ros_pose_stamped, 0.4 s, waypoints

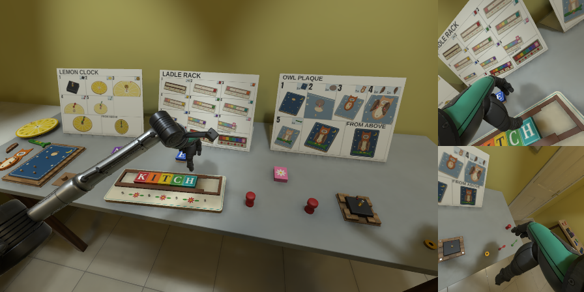R 421 -412 270, -1 0 -100, 69 -72 -1, 96, tips 15 -12 123, 21 106 124, 4 106 125, -13 107 122, -28 104 102. L 563 198 76, 0 0 -100, -100 -6 0, 61, tips 15 -9 124, 23 -85 126, 7 -85 125, -10 -40 66, -21 -39 59. Base. Head 11 32. Camera 149 17 494, 76 17 -63, 20 -98 -3
right_pose: {position: {x: 0.4209, y: -0.4119, z: 0.2699}, orientation: {x: -0.927, y: -0.374, z: 0.003, w: 0.002}}
right_gripper: {position: 0.0960}
right_thumb: {thumb_x: 0.0150, thumb_y: -0.0120, thumb_z: 0.1231}
right_index: {index_x: 0.0211, index_y: 0.1057, index_z: 0.1242}
right_middle: {middle_x: 0.0040, middle_y: 0.1063, middle_z: 0.1253}
right_ring: {ring_x: -0.0125, ring_y: 0.1067, ring_z: 0.1216}
right_little: {little_x: -0.0281, little_y: 0.1044, little_z: 0.1022}
left_pose: {position: {x: 0.5627, y: 0.1976, z: 0.0758}, orientation: {x: 0.728, y: -0.685, z: 0.001, w: 0.003}}
left_gripper: {position: 0.0612}
left_thumb: {thumb_x: 0.0152, thumb_y: -0.0088, thumb_z: 0.1244}
left_index: {index_x: 0.0233, index_y: -0.0850, index_z: 0.1255}
left_middle: {middle_x: 0.0066, middle_y: -0.0849, middle_z: 0.1255}
left_ring: {ring_x: -0.0098, ring_y: -0.0405, ring_z: 0.0659}
left_little: {little_x: -0.0212, little_y: -0.0394, little_z: 0.0593}
base: {forward: 0.0000, left: 0.0000, turn_left: 0.000}
head: {pan: 0.199, tilt: 0.551}

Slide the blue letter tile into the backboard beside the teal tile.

right_pose: {position: {x: 0.4211, y: -0.4115, z: 0.2700}, orientation: {x: -0.927, y: -0.374, z: 0.003, w: 0.002}}
right_thumb: {thumb_x: 0.0149, thumb_y: -0.0120, thumb_z: 0.1231}
left_pose: {position: {x: 0.6275, y: 0.2814, z: 0.0762}, orientation: {x: 0.718, y: -0.696, z: 0.000, w: 0.003}}
left_gripper: {position: 0.0625}
left_thumb: {thumb_x: 0.0153, thumb_y: -0.0080, thumb_z: 0.1244}
left_index: {index_x: 0.0233, index_y: -0.0855, index_z: 0.1255}
left_middle: {middle_x: 0.0066, middle_y: -0.0854, middle_z: 0.1255}
left_ring: {ring_x: -0.0098, ring_y: -0.0405, ring_z: 0.0661}
left_little: {little_x: -0.0218, little_y: -0.0394, little_z: 0.0584}
head: {pan: 0.201, tilt: 0.549}
